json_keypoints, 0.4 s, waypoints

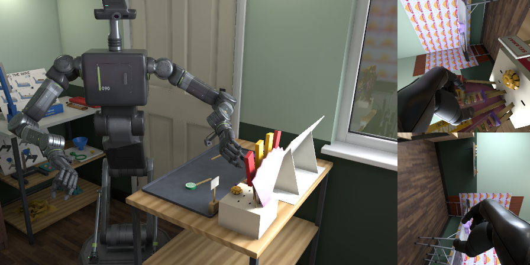R 601 -119 133, 72 -19 -67, 38 91 15, 22, tips 15 21 125, 15 73 126, 6 43 74, -10 40 66, -21 39 60. L 547 520 225, 48 70 -53, -84 53 -7, 24, tips 15 -20 124, 15 -74 126, 7 -44 74, -10 -40 66, -21 -39 59. Base. Camera 1742 286 789, -94 6 -35, 6 100 2
{"right": {"points": [515.1, -96.7, 213.7, 593.2, -138.4, 130.0, 609.2, -100.0, 136.4], "thumb": [15.2, 21.0, 124.5], "index": [15.1, 72.6, 125.7], "middle": [6.4, 43.4, 73.8], "ring": [-9.7, 40.5, 66.2], "little": [-21.1, 39.3, 59.8]}, "left": {"points": [488.6, 436.5, 288.0, 528.2, 531.9, 223.1, 565.1, 508.6, 226.2], "thumb": [15.0, -20.1, 124.4], "index": [15.1, -73.7, 125.6], "middle": [6.6, -43.7, 73.7], "ring": [-9.5, -40.3, 65.9], "little": [-21.3, -39.2, 59.3]}, "base": [0.0, 0.0, 0.000]}

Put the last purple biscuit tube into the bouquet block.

{"right": {"points": [515.2, -96.4, 213.6, 593.4, -137.9, 130.0, 609.2, -99.9, 136.3], "thumb": [15.4, 20.4, 124.5], "index": [15.0, 72.4, 125.7], "middle": [6.3, 43.6, 74.0], "little": [-20.9, 39.3, 60.0]}, "left": {"points": [443.3, 455.2, 281.3, 465.8, 528.0, 185.9, 507.5, 517.2, 197.9], "thumb": [15.1, -19.2, 124.4], "index": [15.1, -74.3, 125.6], "middle": [6.6, -43.7, 73.8], "ring": [-9.6, -40.5, 65.2], "little": [-21.0, -38.4, 58.6]}}
